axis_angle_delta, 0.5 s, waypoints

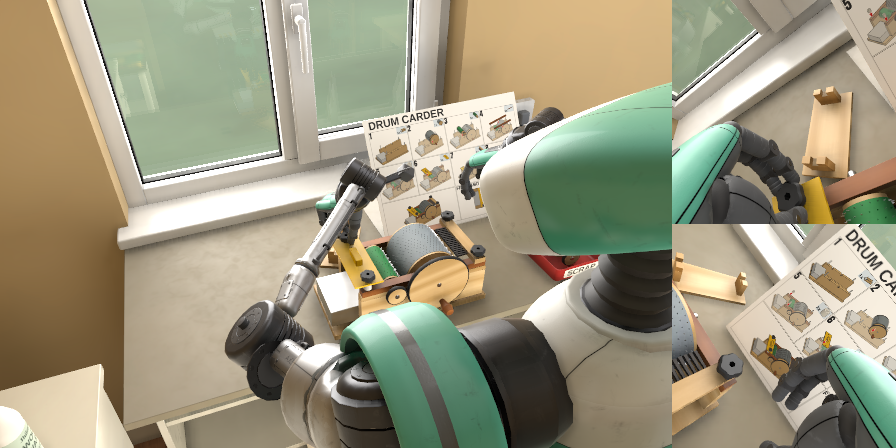R 596 -236 1013, -1 0 -100, 90 44 -1, 36, tips 15 22 125, 24 72 125, 6 73 125, -10 40 66, -21 39 60. L 605 75 992, 0 1 -100, -99 -15 0, 18, tips 18 -30 124, 24 -63 126, 5 -62 125, -10 -42 56, -22 -42 51. Base. Camera -215 331 1655, 77 -22 -59, -31 -95 -5

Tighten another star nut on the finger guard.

right position: 0.0 0.0 0.0; gripper: 3.6; thumb: 0.0 0.0 0.0; index: 0.0 0.0 0.0; middle: 0.1 0.0 0.0; ring: 0.0 0.0 0.0; little: 0.0 0.0 0.0
left position: -0.1 0.0 0.1; rotation: 0.19 0.43 -0.88 0.2; gripper: 2.2; thumb: 0.0 0.3 0.0; index: 0.0 -0.1 0.0; middle: 0.0 -0.2 0.0; ring: 0.0 0.0 0.0; little: 0.0 0.0 0.0
base: 0.0 0.0 0.0
